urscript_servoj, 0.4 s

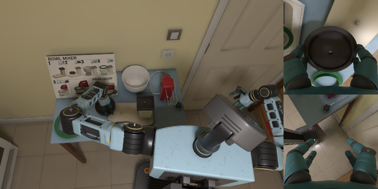R joints 8 52 -2 113 75 -93 44, 436 -282 242, 14 40 -91, 94 -34 -1, 79, tips 18 -47 131, 19 48 131, -19 48 131, -19 -48 131. L joints 40 77 -72 90 78 -60 50, 394 460 79, 0 1 -100, -82 -58 -1, 112, tips 19 68 129, 19 -71 128, -19 -70 128, -19 68 129. Torso joints 870. Base. Camera -142 207 1244, 49 2 -87, 12 -99 4
servoj([0.1433, 0.9005, -0.0410, 1.9719, 1.3125, -1.6266, 0.7724]) # right
rq_move(75) # right
set_thumb([0.018, -0.047, 0.131]) # right
set_index([0.019, 0.048, 0.131]) # right
set_middle([-0.019, 0.048, 0.131]) # right
set_ring([-0.019, -0.048, 0.131]) # right
servoj([0.6990, 1.3473, -1.2483, 1.5786, 1.3596, -1.0417, 0.8767]) # left
rq_move(0) # left
set_thumb([0.019, 0.068, 0.129]) # left
set_index([0.019, -0.071, 0.128]) # left
set_middle([-0.019, -0.070, 0.128]) # left
set_ring([-0.019, 0.068, 0.129]) # left
set_torso([0.870])
set_base([0.000, 0.000, 0.0000])

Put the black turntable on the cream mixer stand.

servoj([0.1419, 0.9003, -0.0410, 1.9719, 1.3112, -1.6249, 0.7717]) # right
rq_move(73) # right
servoj([0.7070, 1.2962, -1.2998, 1.8224, 1.1869, -1.0829, 0.9908]) # left
rq_move(10) # left
set_thumb([0.019, 0.044, 0.135]) # left
set_index([0.019, -0.030, 0.135]) # left
set_middle([-0.019, -0.030, 0.135]) # left
set_ring([-0.019, 0.029, 0.135]) # left
set_base([0.000, 0.000, 0.0004])
